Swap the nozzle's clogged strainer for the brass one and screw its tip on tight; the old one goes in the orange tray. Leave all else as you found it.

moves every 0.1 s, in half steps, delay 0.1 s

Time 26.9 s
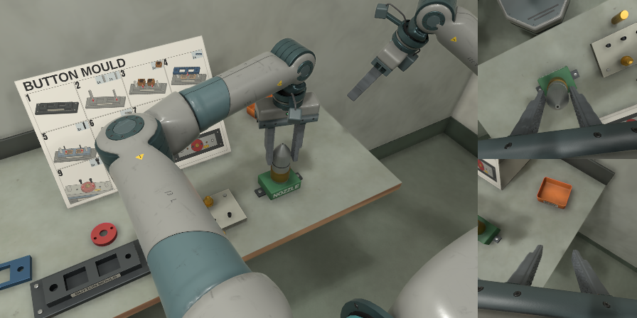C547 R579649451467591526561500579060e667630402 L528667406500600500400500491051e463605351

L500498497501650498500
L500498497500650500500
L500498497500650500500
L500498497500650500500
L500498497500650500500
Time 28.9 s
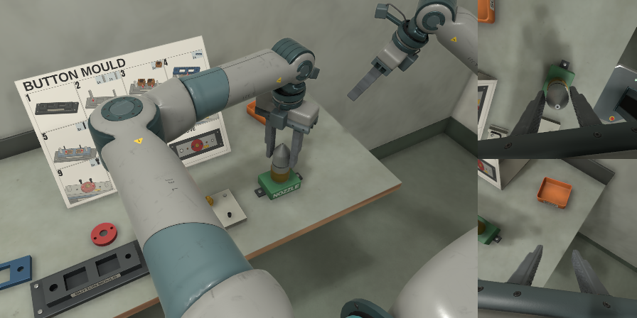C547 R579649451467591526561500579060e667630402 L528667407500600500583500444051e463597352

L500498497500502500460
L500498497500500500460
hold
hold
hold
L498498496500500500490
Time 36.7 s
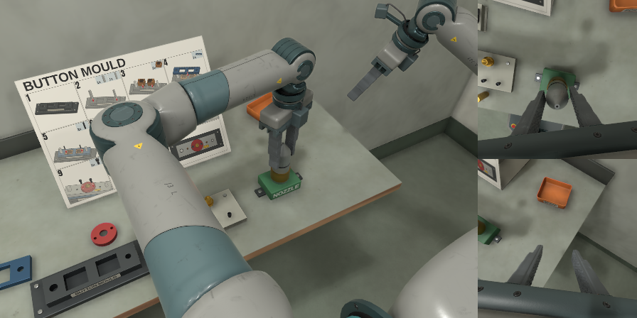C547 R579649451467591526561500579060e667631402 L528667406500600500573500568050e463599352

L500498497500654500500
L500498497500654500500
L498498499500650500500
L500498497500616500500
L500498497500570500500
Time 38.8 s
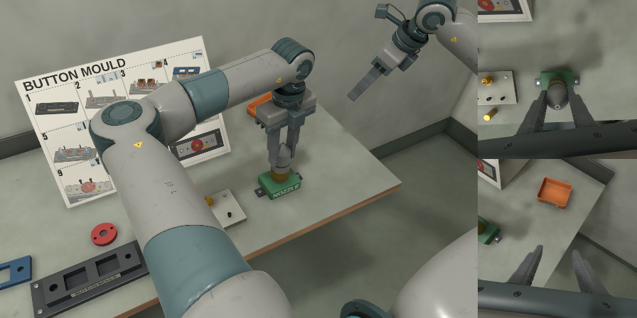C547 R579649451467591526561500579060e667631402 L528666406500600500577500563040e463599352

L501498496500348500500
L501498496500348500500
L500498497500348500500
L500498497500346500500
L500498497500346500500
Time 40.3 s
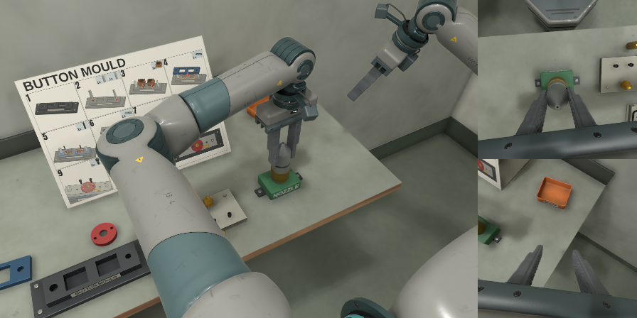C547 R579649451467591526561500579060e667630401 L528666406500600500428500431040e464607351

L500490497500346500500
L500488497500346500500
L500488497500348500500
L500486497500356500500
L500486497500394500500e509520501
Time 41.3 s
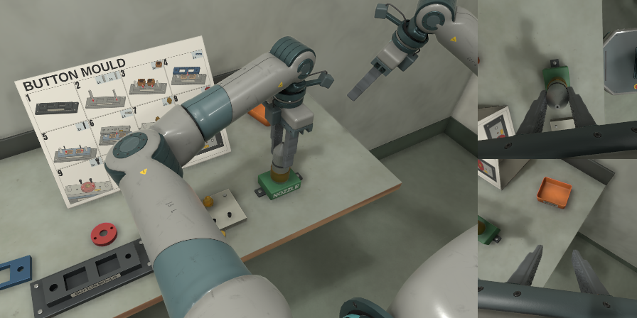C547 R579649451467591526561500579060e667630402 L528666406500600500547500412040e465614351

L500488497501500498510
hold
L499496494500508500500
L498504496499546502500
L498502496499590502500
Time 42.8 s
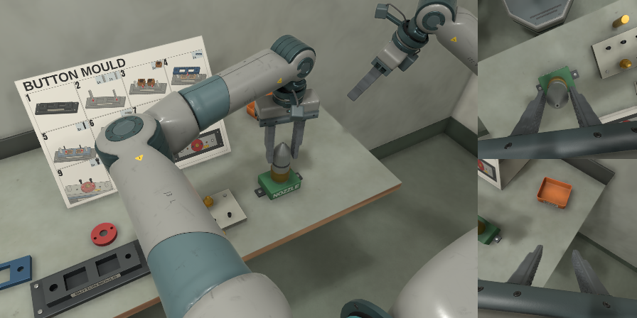C547 R579649451467591526561500579060e667631402 L528665406500600500401500486050e463606351

L500498497500654500500
L500498497500654500500
L500498497500654500500
L500500497500654500500
L500500497500652500500
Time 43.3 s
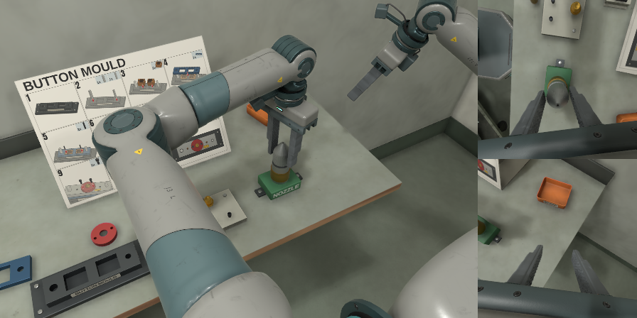C547 R579649451467591526561500579060e667631402 L528665406500600500448500585050e463602351

L500498497500652500500
L500498497500654500500
L500498497500654500500
L500500497500654500500
L500500497500654500500
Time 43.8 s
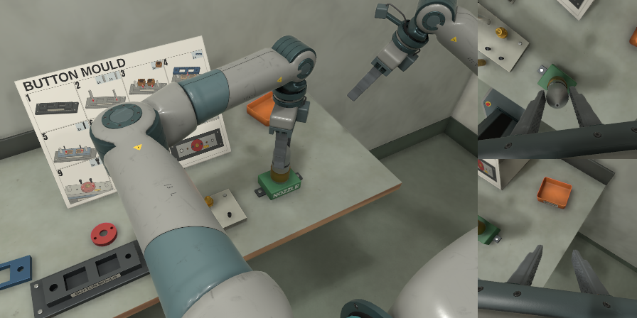C547 R579649451467591526561500579060e667631402 L528665406500600500538500593050e463600351

L498498496500654500500
L500498497500654500500
L498498499500654500500
L498500499500654500500
L500500497500652500500
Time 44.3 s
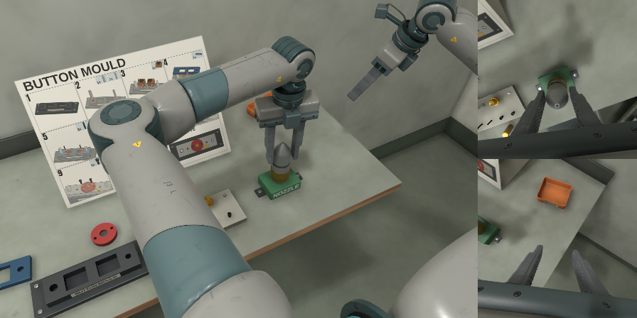C547 R579649451467591526561500579060e667631402 L528666406500600500599500513050e462598351

L500498497500646500500
L500498497500606500500
L500498497500562500500
hold
L500498497502508501460
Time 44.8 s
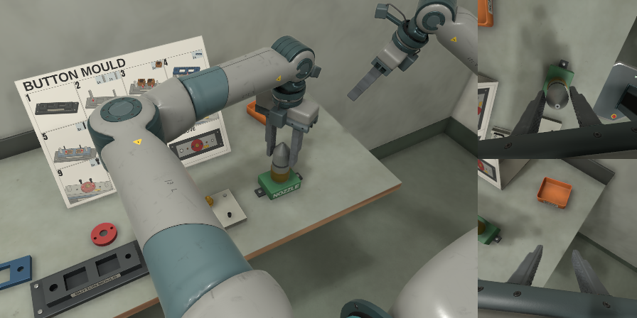C547 R579649451467591526561500579060e667631402 L528666406500600500581500441050e462597352

L500498497502502501460
L500498497500500500460
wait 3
L500498497500454500500
L500498497500408500500
L500498497500370500500
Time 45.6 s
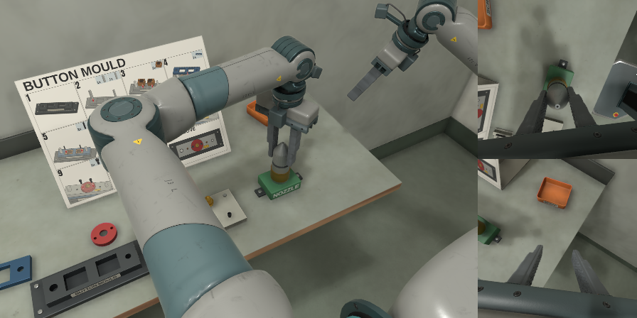C547 R579649451467591526561500579060e667631402 L528666406500600500582500443041e463597352

L500498497500356500500
L500498497500350500500
L500498497500348500500
L500498497500348500500
L501498496500348500500
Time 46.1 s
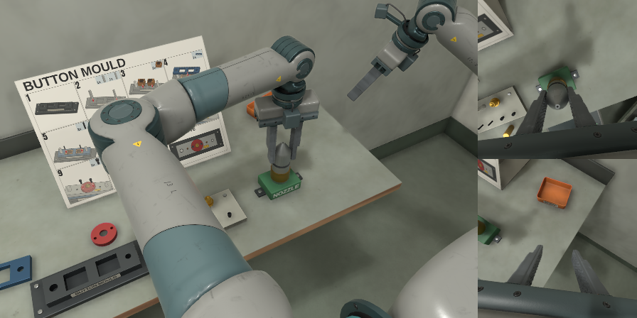C547 R579649451467591526561500579060e667631402 L528666406500600500591500542041e462599351

L501498496500348500500
L501498496500348500500
L501498496500348500500
L500498497500348500500e506518502
L500498497500348500500
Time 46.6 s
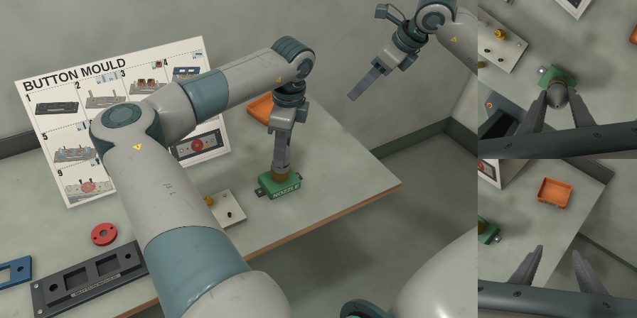C547 R579649451467591526561500579060e667631402 L528666406500600500520500598041e463600351

L500498497500346500500
L500498497500346500500
L500498497500346500500
L500498497500348500500
L500498497501348498500
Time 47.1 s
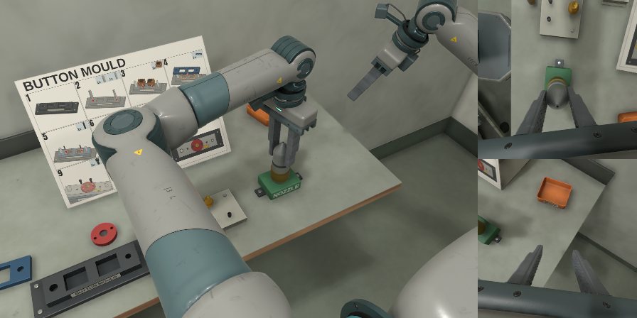C547 R579649451467591526561500579060e667630402 L528666406500600500426500567041e463603351

L500496497501348498500
L500496497500348500500
L500494497500348500500
L500494497500348500500
L500492497500346500500
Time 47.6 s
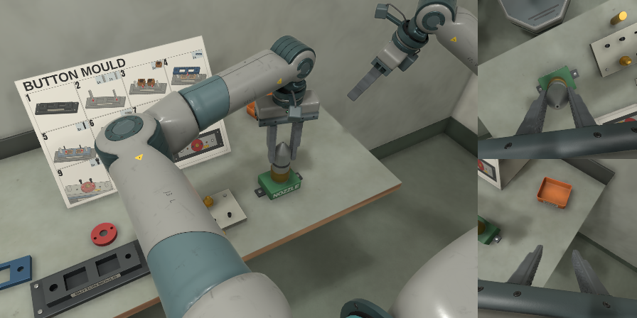C547 R579649451467591526561500579060e667630402 L528665406500600500404500471041e463606351

L500490497500346500500
L500490497500348500500
L500492497500348500500
L500494497500348500500e510528500
L500494497500354500500
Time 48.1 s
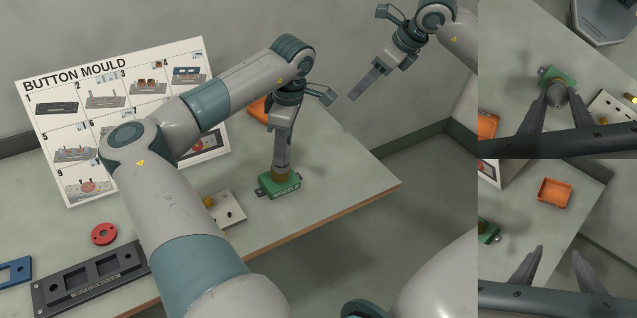C547 R579649451467591526561500579060e667630402 L528664406500600500487500401041e464609351

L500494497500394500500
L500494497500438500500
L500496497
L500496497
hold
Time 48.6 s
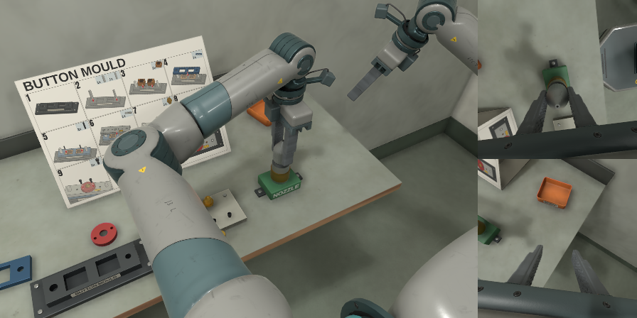C547 R579649451467591526561500579060e667630402 L528664406500600500543500409041e465612351

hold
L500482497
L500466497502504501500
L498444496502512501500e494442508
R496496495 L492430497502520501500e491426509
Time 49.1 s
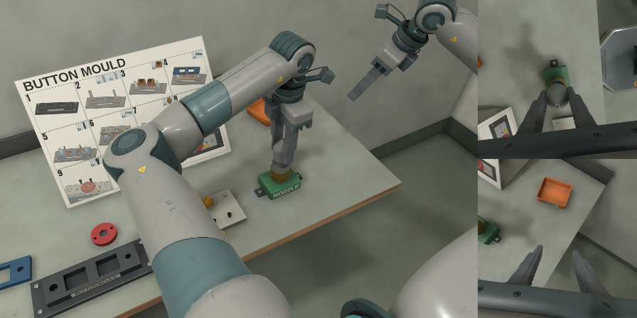C547 R579649451467591526561500579060e667630402 L528661407500600500543500410041e465609351

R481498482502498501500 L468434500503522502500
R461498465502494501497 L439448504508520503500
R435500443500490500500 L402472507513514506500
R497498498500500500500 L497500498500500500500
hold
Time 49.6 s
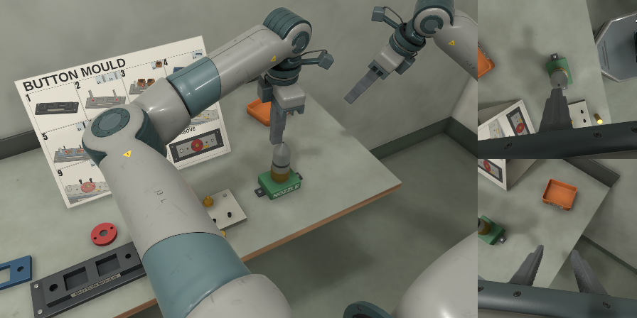C547 R574649446466590525559500580057e664632402 L521651407498600504531504405000e459600349

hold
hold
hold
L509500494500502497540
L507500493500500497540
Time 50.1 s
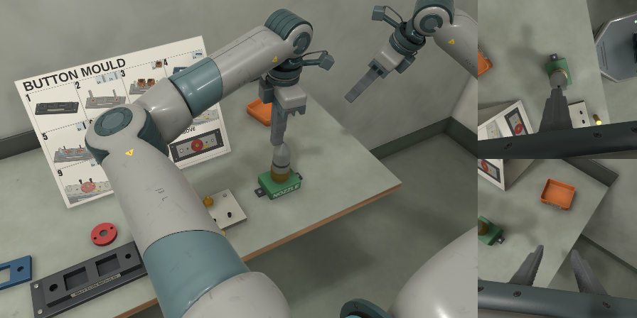C547 R576649449466591525560500580057e666631402 L524652406499600501533502406000e462601351

R501498498 L505500496500500497540
L500500497501500498539
hold
hold
L500498497500500500500
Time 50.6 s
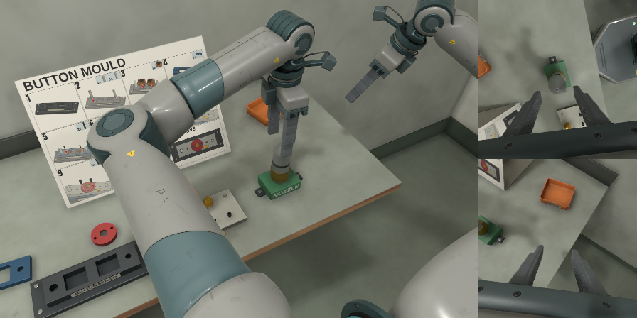C547 R577649449466591526561500580057e666631402 L525653406500600501532501405066e462601351

L510506497
L523520499498502499495
L527538497
L521554498498502499497
L510560497
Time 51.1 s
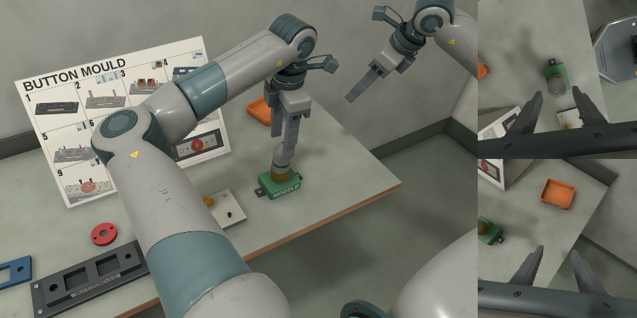C547 R576649449466591526561500580057e666631402 L528655406500600501532500405061e463603352

L504558498
L501544498
L500526497
hold
hold
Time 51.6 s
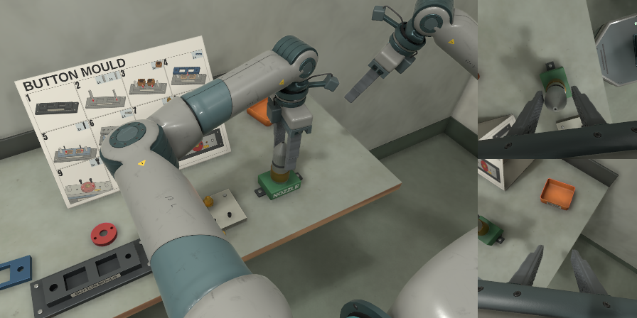C547 R576649449466591526561500580057e666631402 L529666406501600500531500405058e465609351

hold
L500498497501498498500
L496498499500490500500
L490496500500480500492
L490496500500478500500
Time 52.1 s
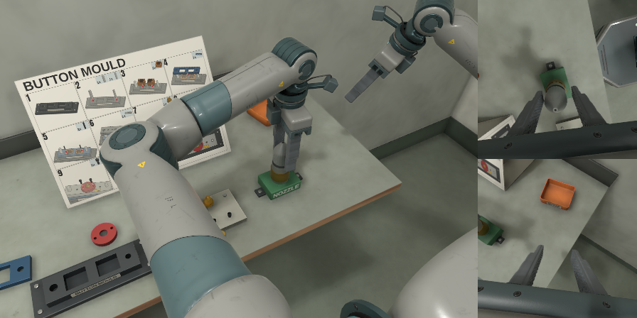C547 R576649449466591526561500580057e666631402 L529666406501600500535500406057e464609351

L493498500500482500500
hold
L497498498500494500500
hold
L498498496500498500460
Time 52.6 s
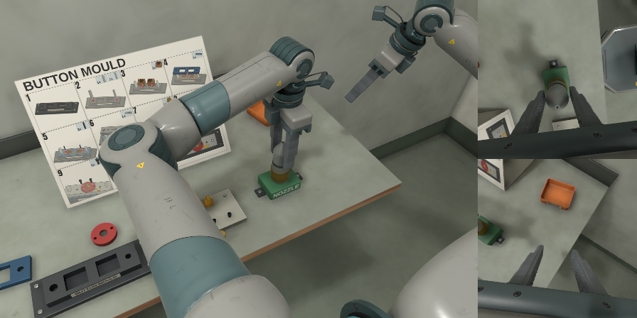C547 R576649449466591526561500580057e666631402 L528666406501600500543500410050e464610351

L500498497500500500460
L500498497500500500460
L500498497500500500490
L500498497500500500490
L500498497500500500490
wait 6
L502498497
hold
hold
L502494497500498500500
L502492497500496500500
L502488497
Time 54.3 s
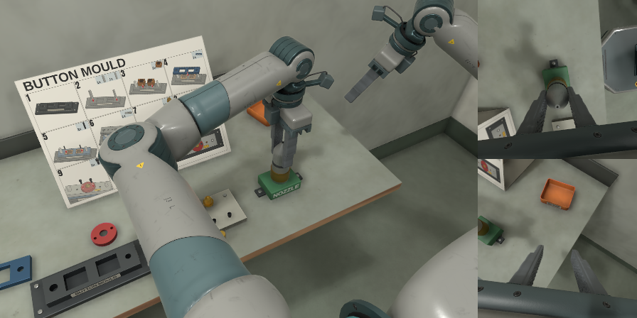C547 R576649449466591526561500580057e666631402 L528666406501600500544500410040e464609351

L502486497
hold
hold
L500492497
L500504497500500500510
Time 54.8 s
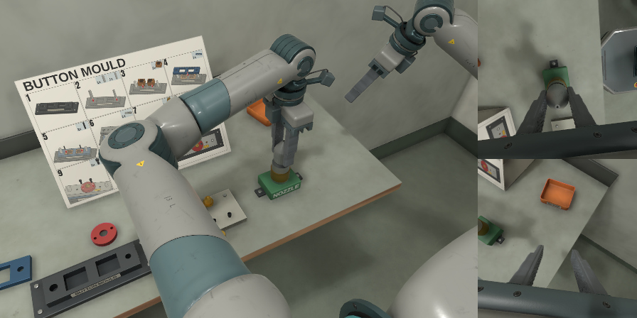C547 R577649449466591526561500580057e666631402 L528665406501600500545500411040e464609351

L498508499
hold
hold
L498500496500508500500
L498498496501546498500
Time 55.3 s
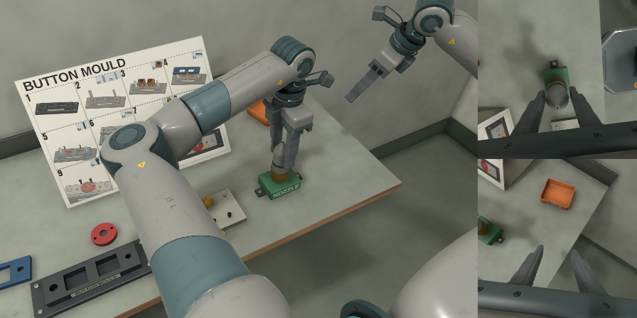C547 R576649449466591526561500580057e666631402 L528666407501600500544500410050e464609351

L498498496501592498500
L500498497503626500500
L500498497503644500500
L500496497502650501500
L500496497502652501500
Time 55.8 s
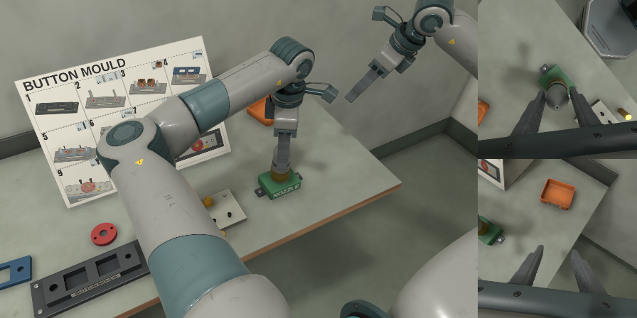C547 R576649449466591526561500580057e666631402 L528666406501600500479500402050e463608351

L500498497500654500500
L500498497501654498500
L498498499501654498500
L498498499503654500500
L500498497503654500500
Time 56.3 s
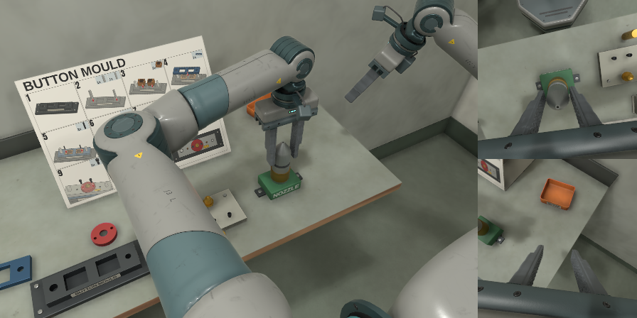C547 R576649449466591526561500580057e666631402 L528666406501600500405501469050e463604351

L500498497503654500500
L500498497500654500500
L500498497500646500500
L500498497500606500500
L500498497501562498500
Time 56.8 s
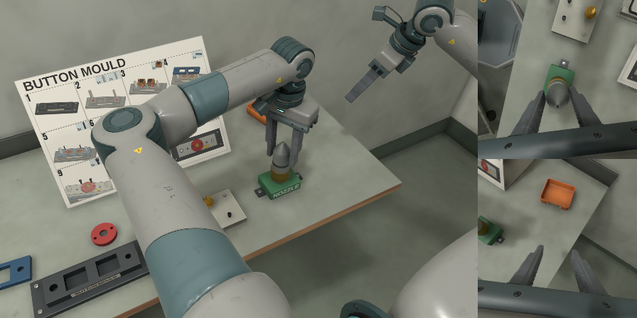C547 R576649449466591526561500580057e666631402 L528666406501600500424501565050e463602351

hold
L500498497500508500460
L500498497500502500460
L500498497500500500460
L501498496500500500490
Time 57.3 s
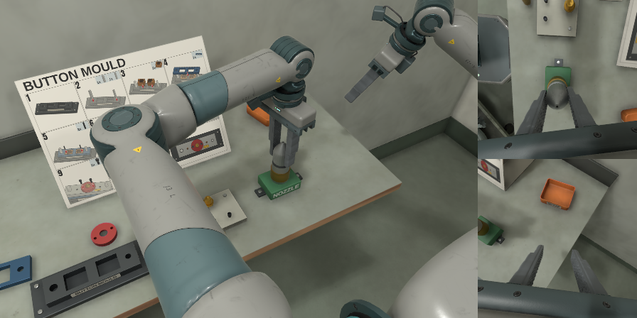C547 R576649449466591526561500580057e666631402 L528666407501600500437501578040e463601351

L501498496500500500490
L501498496500500500490
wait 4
L501498496500454500500
L501498496500408500500
L501498496500370500500
L501496496498352499490
L502496497498346499490
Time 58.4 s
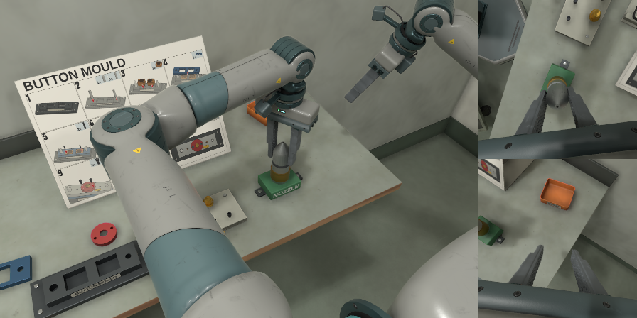C547 R576649449466591525561500580057e666631402 L528666407500600501410500543041e462602351

L502494497498346499490
L502494497498344499490
L502492497498344499490
L502492497500344497490
L501492498501344498500
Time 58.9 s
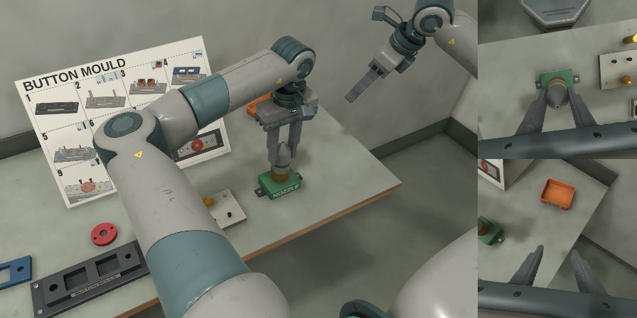C547 R576649449466591526561500580057e666631402 L528665406500600500423500437041e463604351

L500492500500346500500
L498490499500344500500
L498490499500344500500
L498490499500352500500
L500492497498390499500
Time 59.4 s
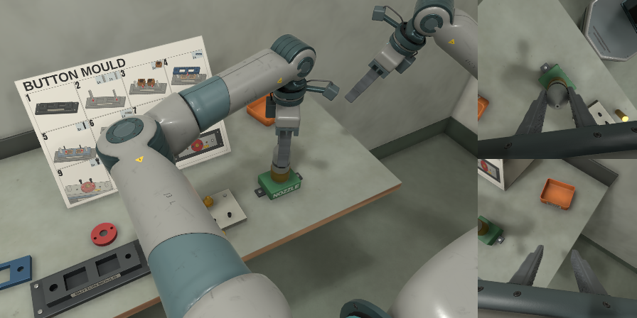C547 R577649449466591526561500580057e666631402 L528665406500600500504500400041e464606351

L500494497500436500500
hold
hold
hold
hold
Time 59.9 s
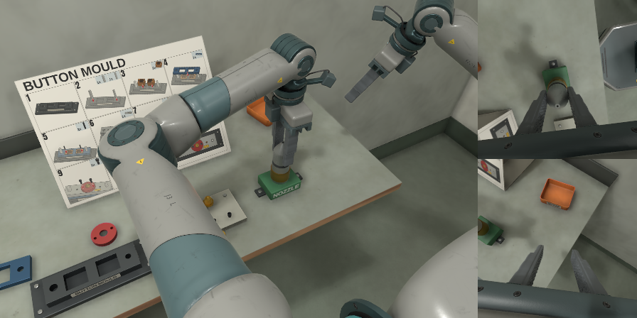C547 R576649449466591526561500580057e666631402 L528664407500600500540500408041e464608351

L498496496500496500510
L498496496500496500509
hold
hold
L500500497500502500500
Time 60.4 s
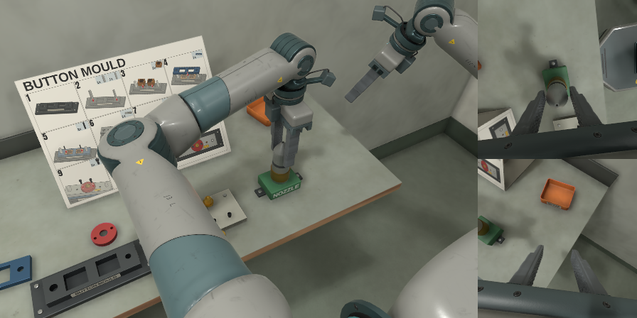C547 R576649449466591526561500580057e666631402 L528664406500600500541500409050e464608351

L500504497500516500500
L500510497500536500500
L500510497501574498500
L500506497501602498500
L500500497501588498500
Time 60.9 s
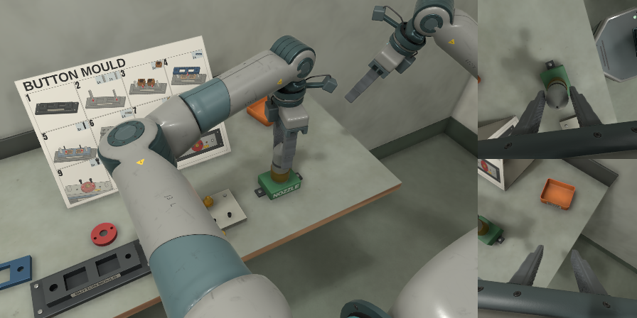C547 R576649449466591526561500580057e666631402 L528666406501600500511500401050e464608351

L500498497500556500500
hold
L500498497500508500460
L500498497500502500460
L500498497500500500460
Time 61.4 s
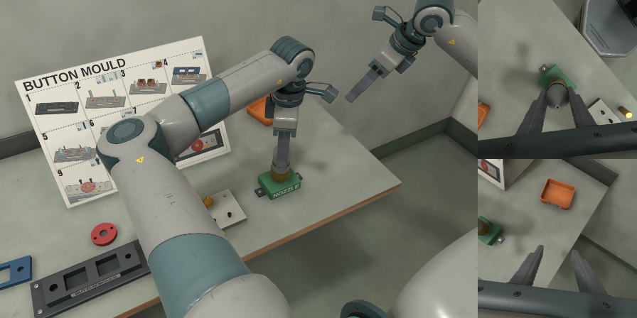C547 R576649449466591526561500580057e666631402 L528666406501600500486500401041e464607351

hold
L500498497500506500500
L500498497503546500500
L500498497503592500500
L500498497503628500500
L498498499503644500500
L498498499503650500500
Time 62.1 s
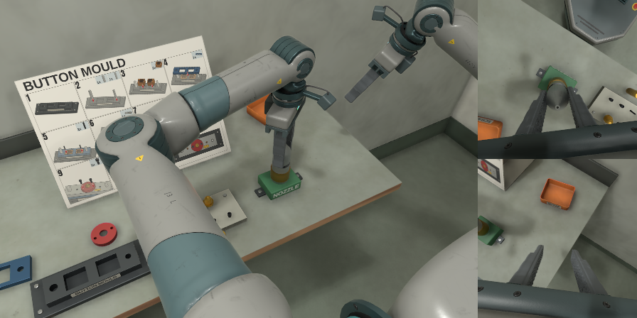C547 R576649449466591526561500580057e666631402 L528666406500600499451500413041e463605351

L500498500503652500500
L500498500503654500500
L500498500502654497500
L500498500502654497500
L502498501502654497500
